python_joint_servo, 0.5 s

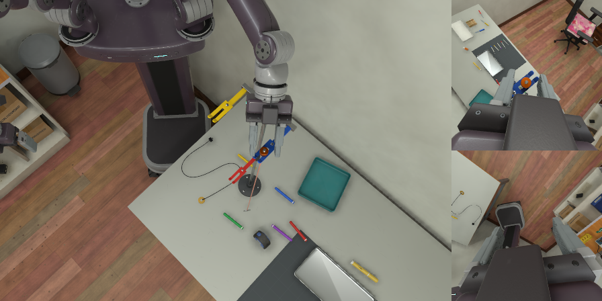R joints 20 27 7 91 0 55 -20, 468 -337 580, 0 0 -100, 0 -100 0, 94. L joints 25 21 -3 81 31 45 -46, 590 348 801, 70 -7 -71, -10 -100 1, 44. Torso joints 975. Base. Camera 871 245 1605, -33 2 -94, 5 100 0
right.servo_j([0.353, 0.469, 0.129, 1.584, 0.001, 0.959, -0.353])
right.gripper.move(0.094)
left.servo_j([0.443, 0.360, -0.058, 1.419, 0.543, 0.792, -0.799])
left.gripper.move(0.044)
torso.move(0.975)
base.move(0.000, 0.000, 0.000)

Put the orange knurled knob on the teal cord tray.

right.servo_j([0.352, 0.470, 0.129, 1.583, 0.001, 0.961, -0.353])
left.servo_j([0.437, 0.372, -0.055, 1.411, 0.543, 0.783, -0.797])
left.gripper.move(0.004)
base.move(0.000, 0.000, -0.001)
